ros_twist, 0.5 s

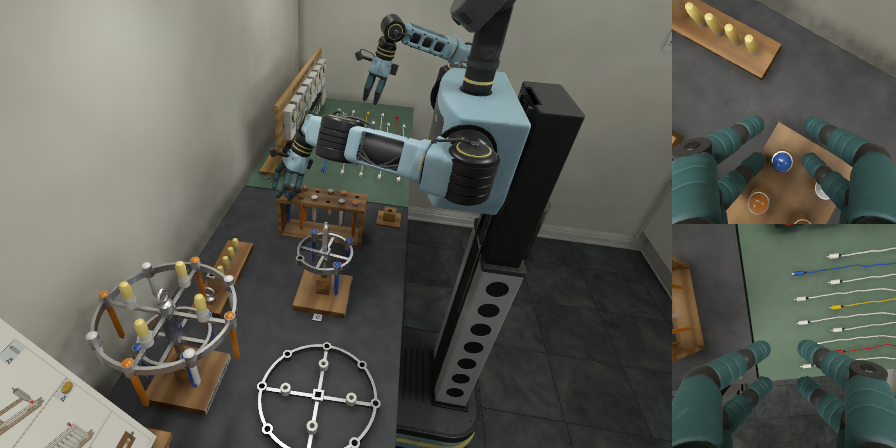R 302 -442 351, 20 -2 -98, -10 -100 0, 22, tips 18 -19 131, 19 19 131, -19 19 131, -19 -19 131. L 520 -92 165, 37 21 -91, 50 -87 0, 33, tips 19 24 131, 19 -25 131, -19 -25 131, -19 24 131. Base. Camera 215 909 854, 11 -78 -61, -98 -17 4

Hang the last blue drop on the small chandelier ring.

right_twist: {linear: {x: 0.000, y: 0.000, z: 0.000}, angular: {x: 0.00, y: 0.00, z: 0.00}}
right_gripper: {position: 0.022}
right_thumb: {thumb_x: 0.000, thumb_y: 0.000, thumb_z: 0.000}
right_index: {index_x: 0.000, index_y: 0.000, index_z: 0.000}
right_middle: {middle_x: 0.000, middle_y: 0.000, middle_z: 0.000}
right_ring: {ring_x: 0.000, ring_y: 0.000, ring_z: 0.000}
left_twist: {linear: {x: 0.000, y: 0.000, z: 0.000}, angular: {x: 0.00, y: 0.00, z: 0.00}}
left_gripper: {position: 0.015}
left_thumb: {thumb_x: 0.000, thumb_y: -0.018, thumb_z: 0.000}
left_index: {index_x: 0.000, index_y: 0.018, index_z: 0.000}
left_middle: {middle_x: 0.000, middle_y: 0.016, middle_z: 0.000}
left_ring: {ring_x: 0.000, ring_y: -0.016, ring_z: 0.000}
cmd_vel: {linear: {x: 0.000, y: 0.000}, angular: {z: 0.000}}
